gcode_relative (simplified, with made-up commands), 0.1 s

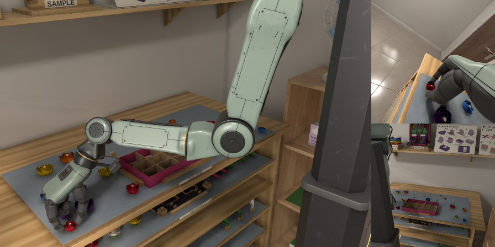R 460 328 885, 0 0 -100, 28 96 0, 15, tips 19 32 149, 21 79 151, 8 53 90, -13 48 80. Base. Camera -256 697 1506, 59 -70 -41, -77 -64 0

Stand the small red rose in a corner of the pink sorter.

G91 G1 X0.0 Y0.0 Z0.0 A0.0 B0.0 C0.0 S0.0
M100 (index) -0.6 1.7 -0.8
M100 (middle) 0.2 -0.3 -0.9
M100 (ring) 0.0 0.0 -1.5
